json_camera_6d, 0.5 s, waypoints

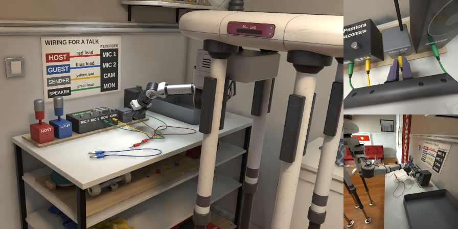R -215 4 1811, -53 55 64, 68 -16 71, 11. Base. Camera 600, 5 -96 -29
{"arm": {"position": [-0.215, 0.004, 1.811], "rotation": [-0.498, -0.818, 0.288, 0.683, -0.165, 0.712], "gripper": 0.011}, "base": [0.000, 0.000, 0.000]}

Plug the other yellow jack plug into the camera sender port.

{"arm": {"position": [-0.226, 0.001, 1.822], "rotation": [-0.495, -0.822, 0.281, 0.682, -0.167, 0.712], "gripper": 0.000}, "base": [0.000, 0.000, 0.000]}
